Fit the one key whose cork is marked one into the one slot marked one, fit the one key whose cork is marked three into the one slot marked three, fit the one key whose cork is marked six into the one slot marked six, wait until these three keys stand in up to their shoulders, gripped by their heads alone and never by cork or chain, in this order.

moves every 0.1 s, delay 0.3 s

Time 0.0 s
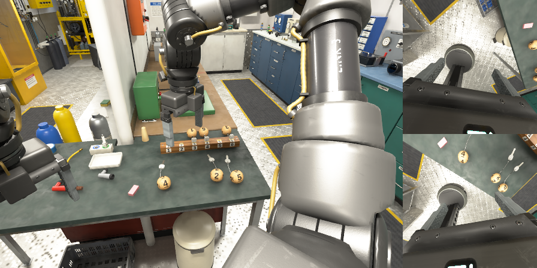C534 R490579371500600500558500581110e548491351 L434578303500600500558500581110e432489237

hold
R500500501
R501499505501501502500
R502498512503502505500
R504497520505503508500
R506497528506505510500e528516507
R508497535508507512500e534523510
R511498541509508514500e539529510
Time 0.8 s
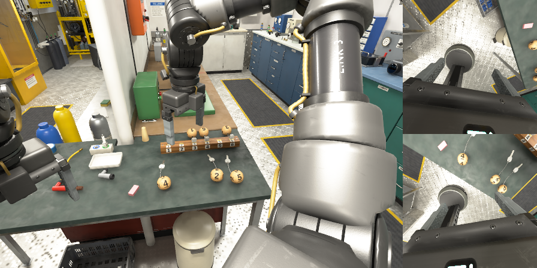C534 R490579373497600502559500580110e551492351 L434578304500600500558500581110e432489237

R514499546510509515500e541535510
R517502549511510515500e542544511
R518507550511511515500e540551511
R518513548511512514500e535556511
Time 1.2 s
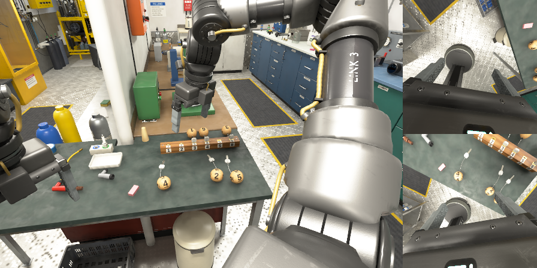C534 R493578387481597513566503575110e564501354 L434578304500600500558500581110e432489237

R517518546510513513500e530562511
R514523543509513512500e522567511
R509527538508512510500e513567510
R504531533507511508500e504567510
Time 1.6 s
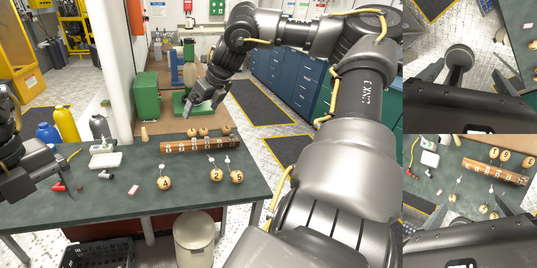C534 R500580407464588530575508565110e580521359 L434578304500600500558500581110e432489237

R497532526506510506500e497564510
R491533520504509505500e489559509
R486531516503507504500e484554507
R483527511503505503500e480548506
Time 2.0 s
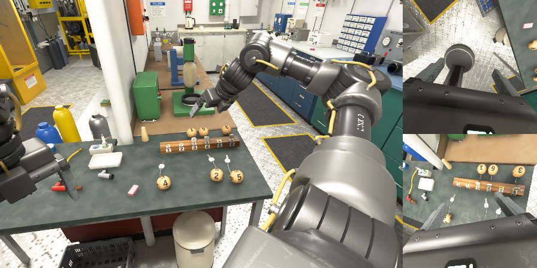C534 R504591423458578545584514553110e586547363 L434578303500600500558500581110e432489237

R483522507503504501500e479537505
R483518504502503501500e480530504
R485513502e483522503
R489509501501501500500e488515502
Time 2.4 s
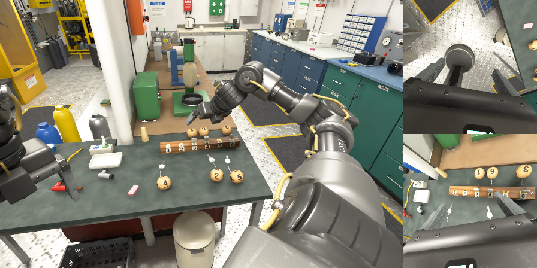C534 R500604430458574553587517545110e580570366 L434578303500600500558500581110e432489237

R493505500501501500500
hold
hold
hold
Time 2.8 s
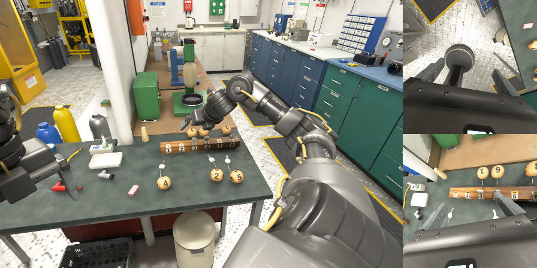C534 R494610431459573555589517543110e573580368 L434578304500600500558500581110e432489237

hold
R499504506499502498460e494498503
R499510513497505496460e482496508
R497518522494509493460e469499512
R497525528493511490460e456498515
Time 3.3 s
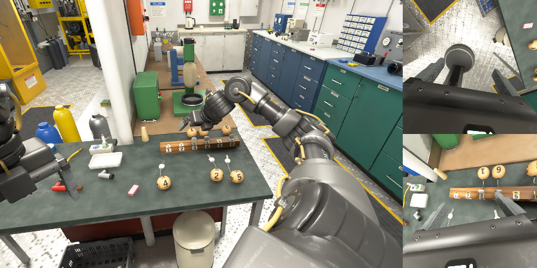C534 R493610431459572556589517543110e572580368 L434578304500600500558500581110e432489237

R496529528492512489460e452496514 L499500500
R498531524492513489462e453493512
R500527515494511491500
R501520507497507493500
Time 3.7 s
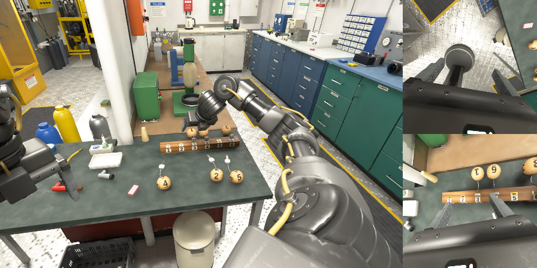C534 R492617440472579554594511532078e561580372 L434578304500600500558500581110e432489237

R501511502499504496500
hold
R501500500
hold
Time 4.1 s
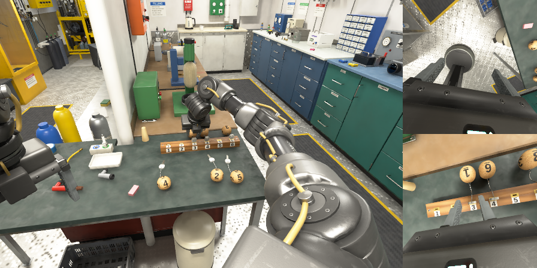C534 R492628447490586550598501517040e546578375 L434578303500600500558500581110e432489237

hold
R500504500
R500509500
R500514500
R501516500
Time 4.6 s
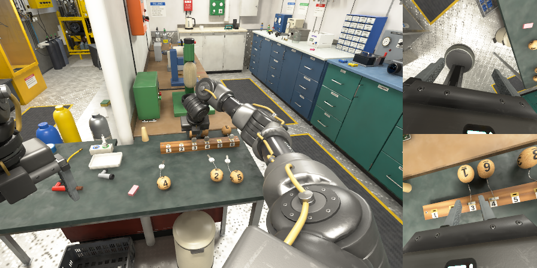C534 R492629447492586550599500516040e544579375 L434578303500600500558500581110e432489237

R500513500
R500510499
R500504499
hold
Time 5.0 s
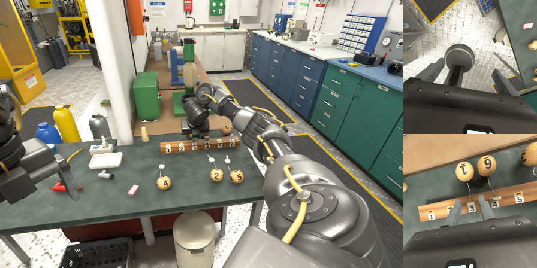C534 R492633447492586550599500516040e545581375 L434578303500600500558500581110e432489237

hold
R500500500500500500460
hold
hold
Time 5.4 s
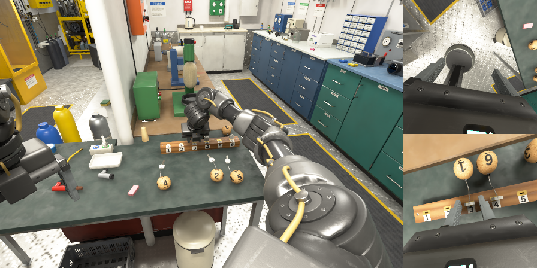C534 R492637447492586550599500516040e545582374 L434578303500600500558500581110e432489237

hold
hold
hold
R500499500
R500495500
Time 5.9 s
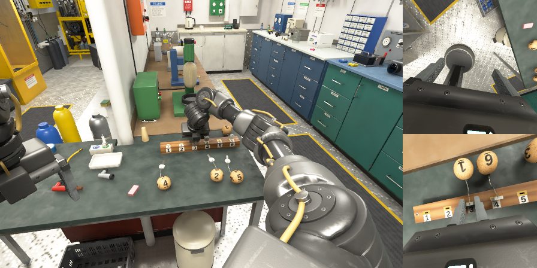C534 R492637447492586550599500516022e545582374 L434578303500600500558500581110e432489237

R500489500
R500484499
R500481499
R500480499
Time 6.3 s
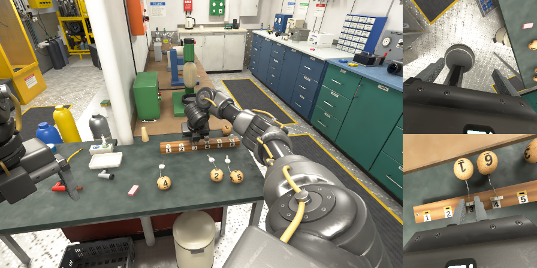C534 R492636447492586550599500516021e545582374 L434578303500600500558500581110e432489237

R499481500
R494481499
R487484498e486487504
R478490496e481490503
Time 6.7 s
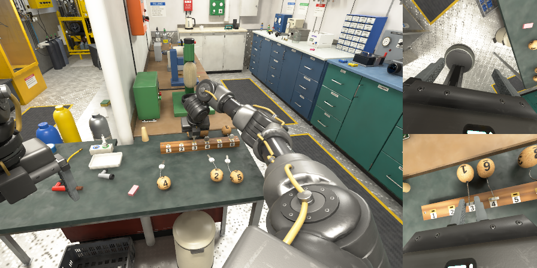C534 R492629447492586550599500516021e544579375 L434578303500600500558500581110e432489237

R470497495e475494502
R465500494
R465501495
R466501495
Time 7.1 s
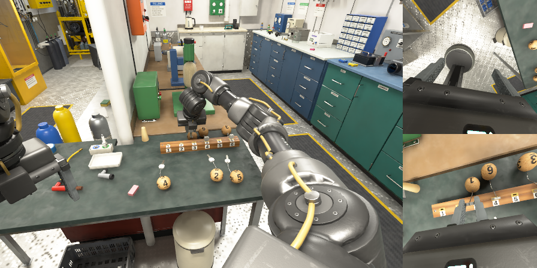C534 R487623446492586550599500516021e540575376 L434578303500600500558500581110e432489237

R467501494
R470505494
R475509496
R486513498
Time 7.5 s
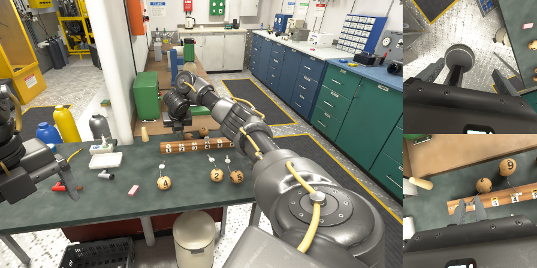C534 R473623444492587550599500516021e528574376 L434578303500600500558500581110e432489237

R495513499
R500508499
hold
R501500500
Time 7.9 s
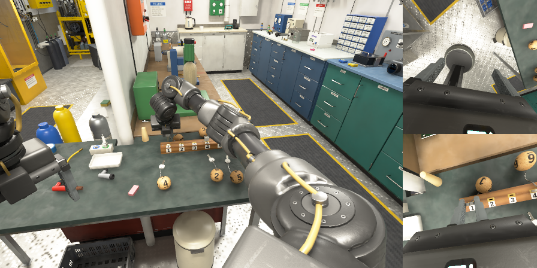C534 R463627443492586550599500516021e520575375 L434578303500600500558500581110e432489237

hold
hold
hold
hold
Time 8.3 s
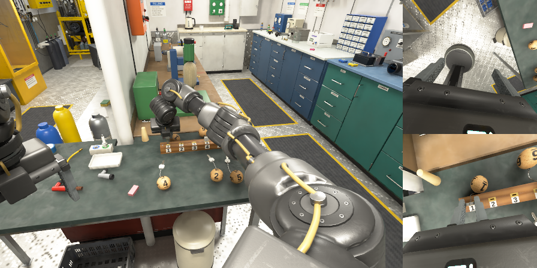C534 R463629442492586550599500516021e520577375 L434578303500600500558500581110e432489237

hold
R500500499
R500501499
R500504499
R500505500
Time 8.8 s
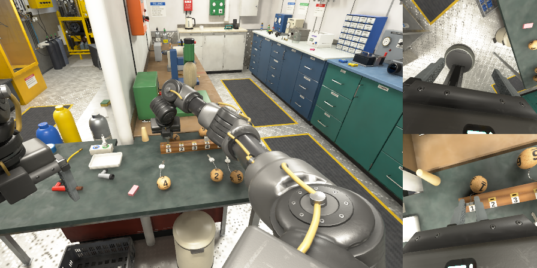C534 R463629443492586550599500516021e520577375 L434578303500600500558500581110e432489237

R500506500
R500506500
R500506499
R500505499
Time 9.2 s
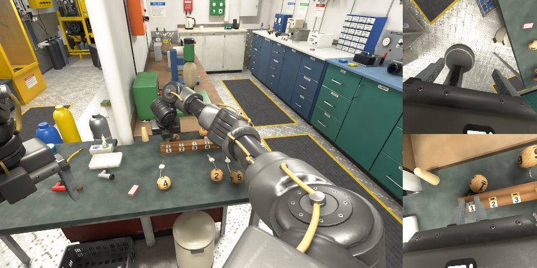C534 R463631442492586550599500516021e520577375 L434578303500600500558500581110e432489237

R500505499
R500506500
R500506500
R500506500
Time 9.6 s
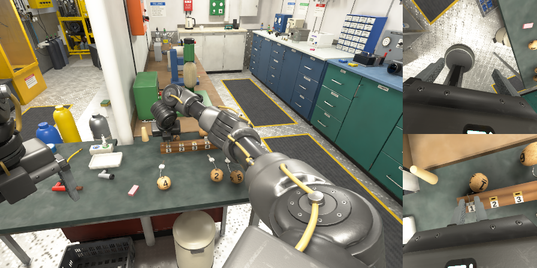C534 R463633442492586550599500516021e521579374 L434578303500600500558500581110e432489237

R500506499
R500505499
hold
R500501500
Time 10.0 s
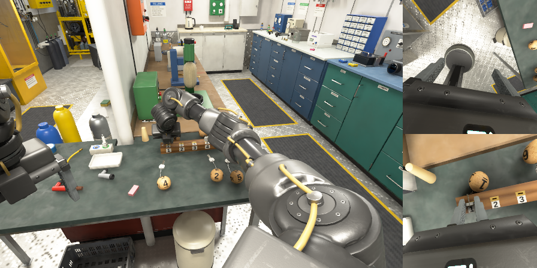C534 R463636442492586550599500516021e521580374 L434578303500600500558500581110e432489237

hold
hold
R500500500500500500519
hold
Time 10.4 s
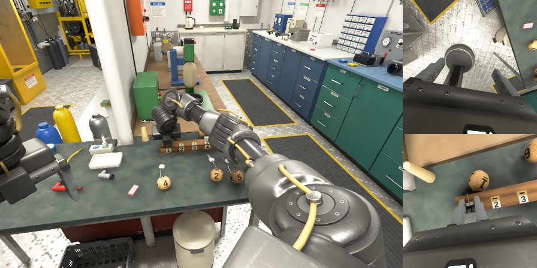C534 R463637443492586550599500516021e521581374 L434578303500600500558500581110e432489237

hold
hold
hold
hold
hold
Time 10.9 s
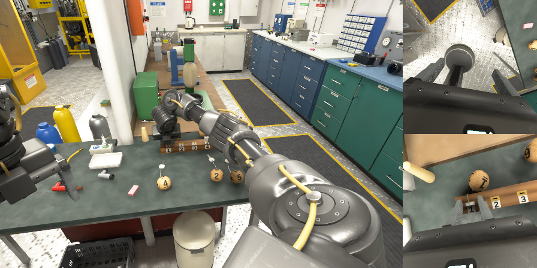C534 R463637442492586550599500516040e521581374 L434578303500600500558500581110e432489237

R500495499
R500488499
R504477501
R510469502
R525473504
R543486506
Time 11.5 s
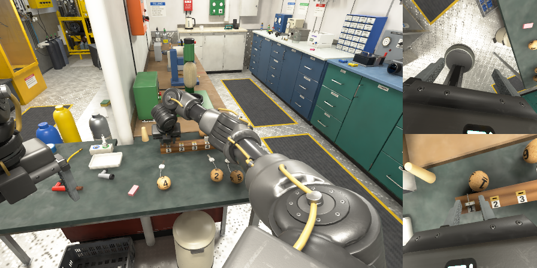C534 R463635442492586550599500516040e521580374 L434578303500600500558500581110e432489237

R555497508499500500500
R558500509
R558500509
R556499508
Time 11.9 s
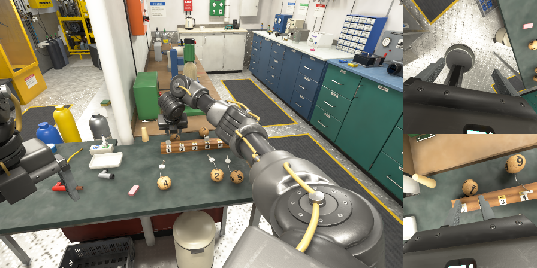C534 R473625444492586550599500516040e529576376 L434578304500600500558500581110e432489238

R557499508
R557499508
R558499508
R557499509
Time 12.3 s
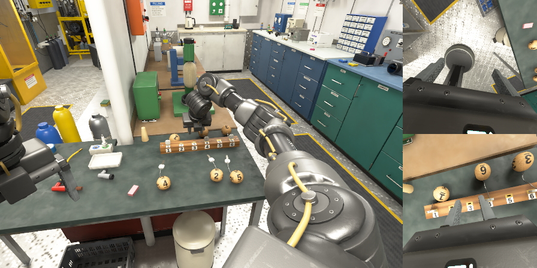C534 R497626448492587549599500516040e548575375 L434578303500600500558500581110e431489237

R553501508
R546502507
R533506505
R518512503
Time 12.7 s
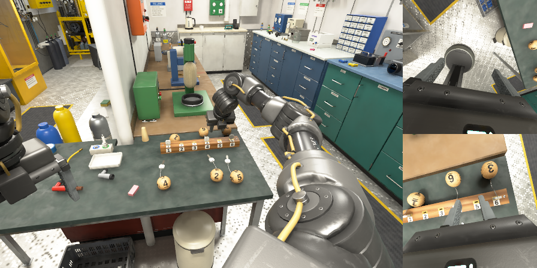C534 R520625452492587549599500516040e565571372 L434578303500600500558500581110e431489237

R505512500
R501507500
hold
hold
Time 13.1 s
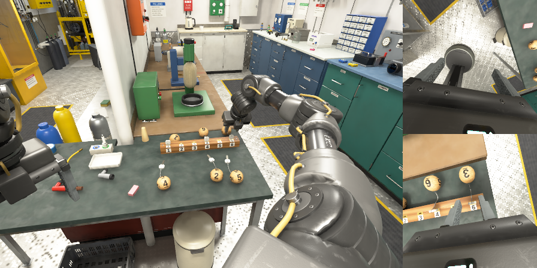C534 R534628454492587549599500516040e574568370 L434578303500600500558500581110e431489237

hold
hold
R500504499
R500508500
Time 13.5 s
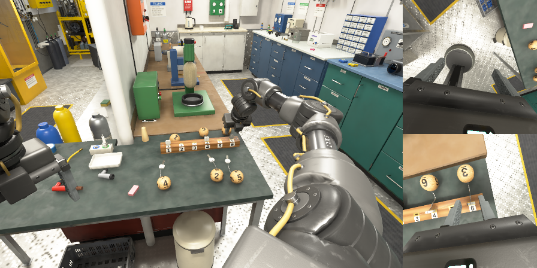C534 R535630454492587549599500516040e574569369 L434578303500600500558500581110e432489237

R500512500
R499514500
R500513499
R500509499
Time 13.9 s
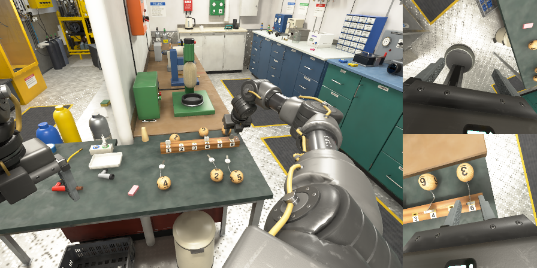C534 R535631454492587549599500516040e574569369 L434578303500600500558500581110e432489237

R500504500
hold
hold
R500499499500500500460
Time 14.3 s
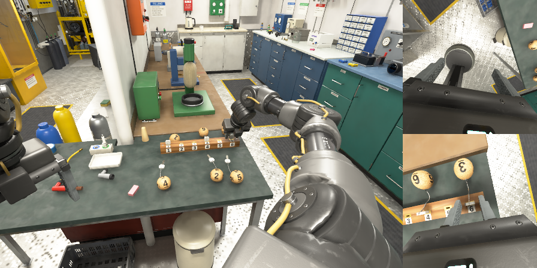C534 R535636454492587549599500516040e574571369 L434578303500600500558500581110e432489237

hold
hold
hold
hold
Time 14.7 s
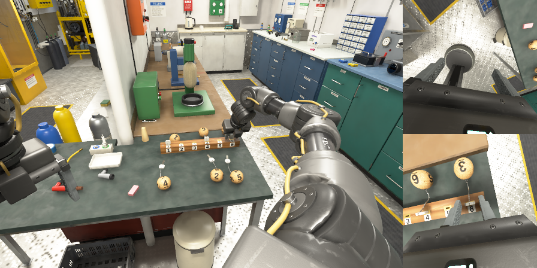C534 R535637454492587549599500516035e574571369 L434578303500600500558500581110e432489237

hold
R500499500
R500495500
R500490500
R500484500
R500481500
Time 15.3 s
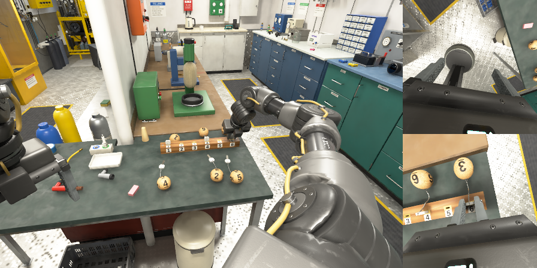C534 R535637454492587549599500516021e574571369 L434578303500600500558500581110e432489237

R500480500
R500479500
R499477505
R498475512
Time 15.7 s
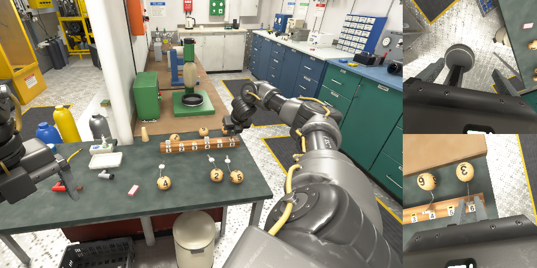C534 R535631454492587549599500516021e574569369 L434578303500600500558500581110e432489237

R495472523
R492468530
R486461526
R480456515
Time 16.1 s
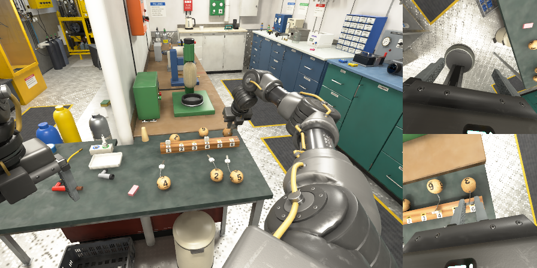C534 R534622457492587549599500516021e571568371 L434578303500600500558500581110e431489237

R468462505
R457474499
R448488496
R445497496
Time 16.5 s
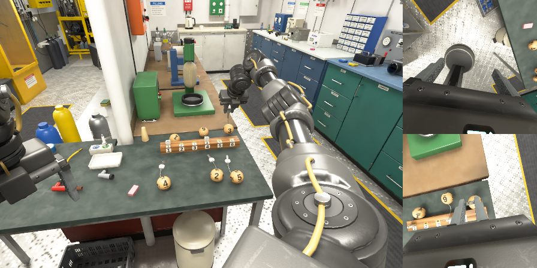C534 R529607466491587549599501516021e555561376 L434578303500600500558500581110e432489237

R444501496
R446504496
R453516498e467504499
R465530501e475512499
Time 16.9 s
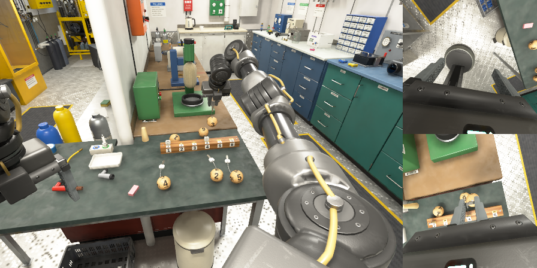C534 R510600465492587549599500516021e541557378 L434578303500600500558500581110e432489237

R480543504e485520498
R493549503e497527498
R503540488e521532499
R506525471
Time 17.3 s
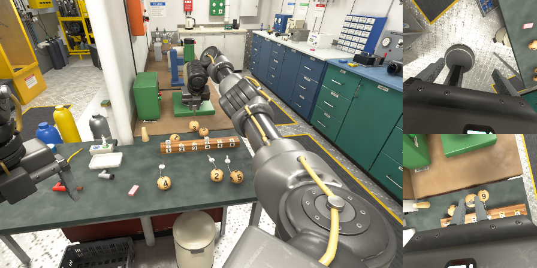C534 R491607464492587549599500516021e527559378 L434578304500600500558500581110e432489238

R508514459
R508509458
R506510468
R503514483
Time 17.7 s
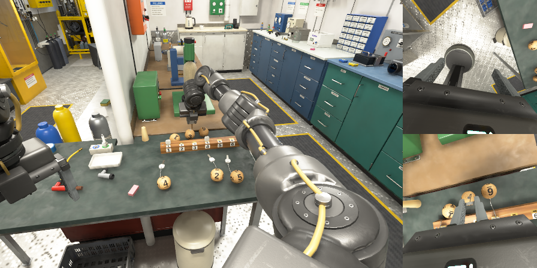C534 R489623459492586550599500516021e533570377 L434578303500600500558500581110e432489237

R501513494
hold
hold
hold
